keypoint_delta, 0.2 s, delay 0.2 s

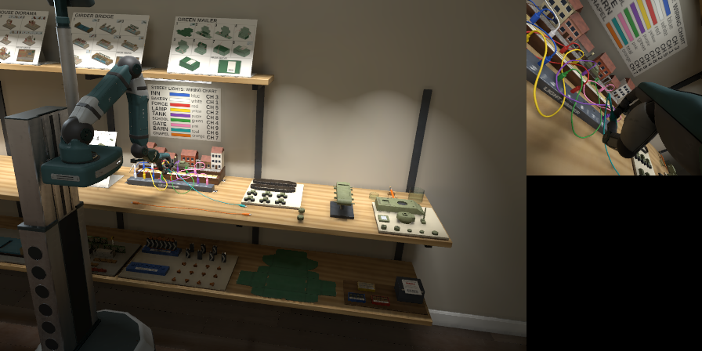R -436 690 1872, 34 91 22, 34 -34 88, 2, tips 18 35 106, 18 58 107, 6 45 62. Base. Camera 822, 1 35 94, 100 -4 0

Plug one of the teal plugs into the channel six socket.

R541478518431500548440503532t502516491i503487492m500500501 B500500500
